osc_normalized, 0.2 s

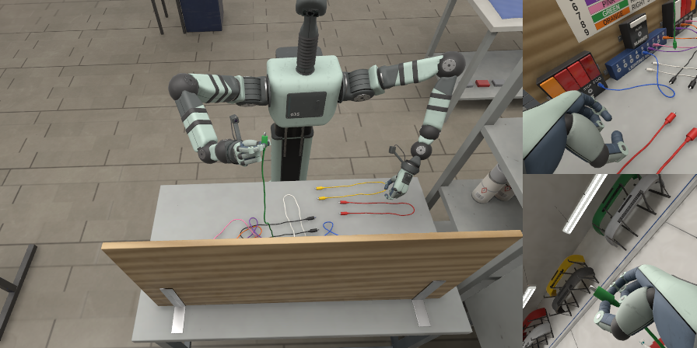R 551 -155 648, 21 88 43, 75 -43 50, 2, tips 15 29 90, 16 49 92, 5 38 53, -9 36 47. L 396 295 148, -10 -43 -90, -97 25 -2, 10, tips 14 -23 91, 14 -56 92, 5 -36 63, -8 -34 56. Base. Camera 1069 -187 1247, -59 1 -81, 6 100 -3

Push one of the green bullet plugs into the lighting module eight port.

[0.014, -0.051, -0.011, 0.009, 0.002, 0.000, 1.00, 0.000, 0.000, 0.000, 0.000, 0.000, 0.000, 0.000, 0.000, 0.000, 0.000, 0.000, 0.000, 0.010, -0.034, 0.006, 0.009, 0.002, 0.000, 0.74, 0.000, 0.000, 0.000, 0.000, 0.000, 0.000, 0.000, 0.000, 0.000, 0.000, 0.000, 0.000, 0.162, -0.070, -0.156]
